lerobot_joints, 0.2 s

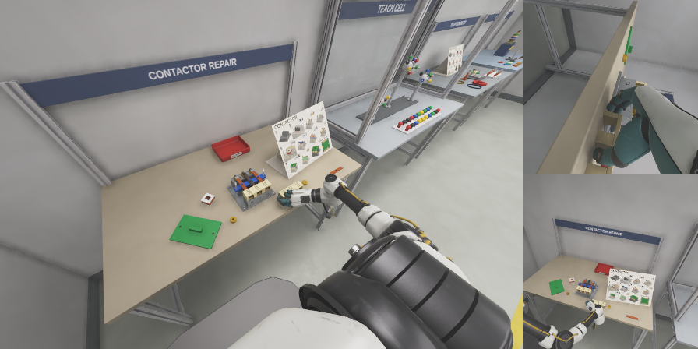R joints -4 49 73 124 -54 -159, 438 -421 16, 85 5 -52, -2 100 7, 63, tips 15 8 124, 24 86 125, 6 86 125, -10 40 64, -21 39 57. Torso joints 455. Base. Head -32 46. Camera 59 -48 709, 59 -36 -72, -52 -85 0
{"j1.pos": -3.9, "j2.pos": 48.9, "j3.pos": 73.3, "j4.pos": 123.9, "j5.pos": -53.9, "j6.pos": -159.0, "grip.pos": 66, "thumb_x.pos": 15.1, "thumb_y.pos": 7.6, "thumb_z.pos": 124.3, "index_x.pos": 23.5, "index_y.pos": 85.8, "index_z.pos": 125.3, "middle_x.pos": 6.0, "middle_y.pos": 86.0, "middle_z.pos": 125.4, "ring_x.pos": -9.8, "ring_y.pos": 40.1, "ring_z.pos": 63.9, "little_x.pos": -21.3, "little_y.pos": 39.1, "little_z.pos": 56.5, "t1.pos": 454.9, "forward.pos": 0.0, "left.pos": 0.0, "turn_left.pos": 0.0, "pan.pos": -31.5, "tilt.pos": 45.9}

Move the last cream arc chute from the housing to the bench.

{"j1.pos": -3.9, "j2.pos": 48.9, "j3.pos": 73.3, "j4.pos": 123.9, "j5.pos": -53.9, "j6.pos": -159.1, "grip.pos": 66, "thumb_x.pos": 15.1, "thumb_y.pos": 8.0, "thumb_z.pos": 124.4, "index_x.pos": 23.5, "index_y.pos": 86.0, "index_z.pos": 125.3, "middle_x.pos": 5.9, "middle_y.pos": 85.9, "middle_z.pos": 125.4, "ring_x.pos": -9.9, "ring_y.pos": 39.9, "ring_z.pos": 66.4, "little_x.pos": -21.3, "little_y.pos": 39.1, "little_z.pos": 58.5, "t1.pos": 454.9, "forward.pos": 0.0, "left.pos": -0.1, "turn_left.pos": 0.0, "pan.pos": -31.5, "tilt.pos": 45.9}
